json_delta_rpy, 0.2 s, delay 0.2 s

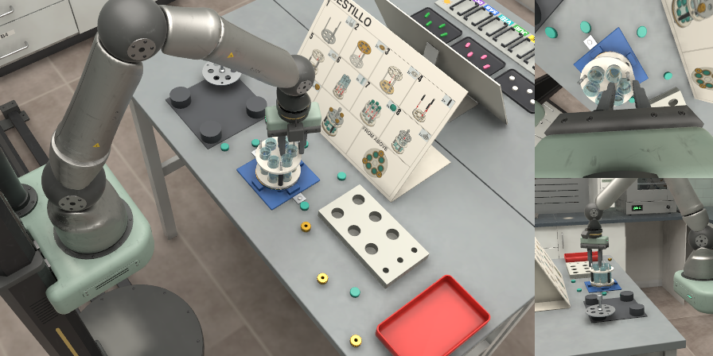R 474 -117 947, 0 0 -100, 87 -48 1, 31. Base. Camera -67 -767 2004, 35 47 -81, 81 -59 0

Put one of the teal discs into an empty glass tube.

{"arm": {"position": {"x": 0.1, "y": 0.0, "z": 16.8}}}
